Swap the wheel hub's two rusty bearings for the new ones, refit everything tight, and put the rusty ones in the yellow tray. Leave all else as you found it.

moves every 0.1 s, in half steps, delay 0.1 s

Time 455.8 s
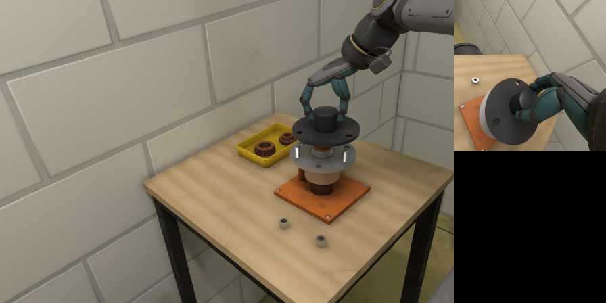C531 R536581410501600500412500547039t513513605i520564605m505564605e577528325

hold
hold
hold
hold
hold
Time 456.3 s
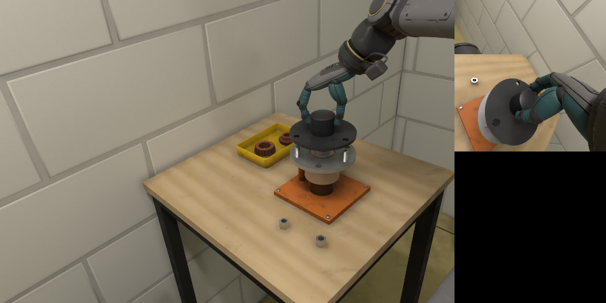C531 R536581410500600500412500547039t513513605i520564605m505564605e577528325

hold
Rt501528492i499486497
hold
hold
R501496502
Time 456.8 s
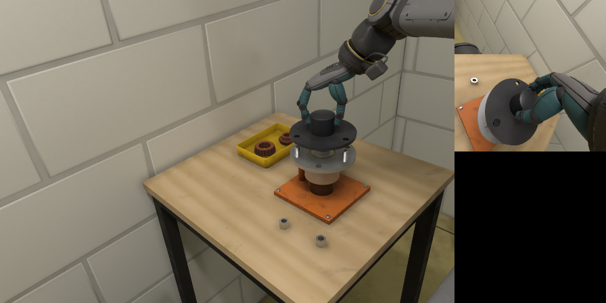C531 R536581410500600500412500547039t512513605i521564605m505564605e577528325

R502502503498498501500
R504506502
R504510502
R503510501
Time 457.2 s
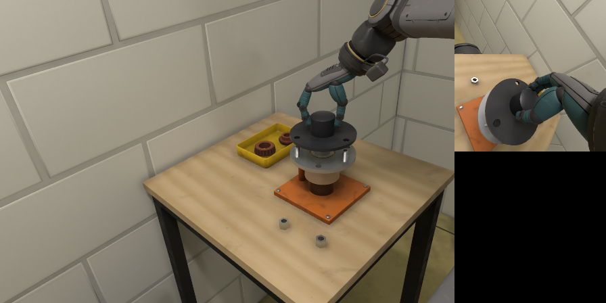C531 R536583411500600500411500546039t512513604i521564605m505564605e578527326

R501510502
R501510502
R501510502
R501510502
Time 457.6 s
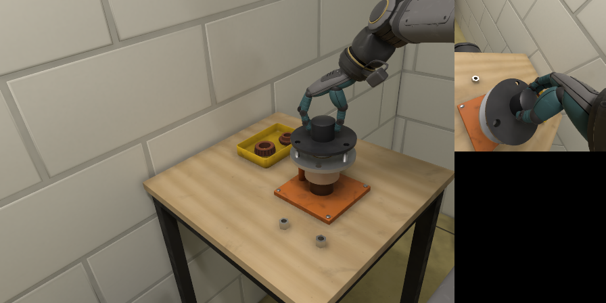C531 R536585411500600500411500546039t512513604i521564605m505564605e578527326

R500510500
R500510500
R501494502
R501488502t503528493
